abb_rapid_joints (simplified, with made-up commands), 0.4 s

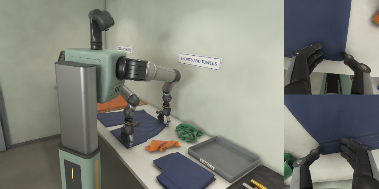R joints 80 24 -121 58 -53 10 71, 626 -257 22, 2 3 -100, 52 86 4, 49, tips 0 -34 145, 23 32 147, 0 33 147, -23 33 146. L joints 63 -21 -116 93 -78 -26 -94, 203 -133 21, 3 3 -100, -53 -85 -4, 49, tips 0 34 145, 23 -32 147, 0 -32 147, -23 -32 147. Torso joints 843. Base. Camera -782 -659 722, 87 39 -30, 42 -91 5
T_ROB_R: MoveAbsJ [80.2,24.3,-121.1,57.7,-52.8,10.3,70.6], v10, fine, tool0;
T_ROB_R: g_MoveTo 49.1;
T_ROB_R: Set_thumb [0.0,-34.0,145.1];
T_ROB_R: Set_index [23.0,32.2,147.0];
T_ROB_R: Set_middle [0.0,32.8,146.9];
T_ROB_R: Set_ring [-23.0,32.8,146.4];
T_ROB_L: MoveAbsJ [63.3,-21.0,-116.5,92.9,-77.7,-26.5,-94.3], v10, fine, tool0;
T_ROB_L: g_MoveTo 48.6;
T_ROB_L: Set_thumb [0.0,34.0,144.7];
T_ROB_L: Set_index [23.0,-32.1,146.9];
T_ROB_L: Set_middle [0.0,-32.3,146.9];
T_ROB_L: Set_ring [-23.0,-32.2,146.7];
Set_torso [842.8];
Set_base [0.0,0.0,0.0];

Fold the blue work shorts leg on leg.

T_ROB_R: MoveAbsJ [79.9,24.0,-121.1,57.2,-52.6,10.4,70.5], v10, fine, tool0;
T_ROB_R: g_MoveTo 50.5;
T_ROB_R: Set_thumb [0.0,-34.9,145.1];
T_ROB_R: Set_index [23.0,32.0,146.9];
T_ROB_R: Set_middle [0.0,33.4,146.9];
T_ROB_R: Set_ring [-23.0,33.4,146.4];
T_ROB_L: MoveAbsJ [64.3,-21.7,-117.9,92.9,-76.0,-25.5,-93.9], v20, fine, tool0;
T_ROB_L: g_MoveTo 50.1;
T_ROB_L: Set_thumb [0.0,35.0,144.7];
T_ROB_L: Set_index [23.0,-32.6,146.8];
T_ROB_L: Set_middle [0.0,-32.8,146.9];
T_ROB_L: Set_ring [-23.0,-32.7,146.7];
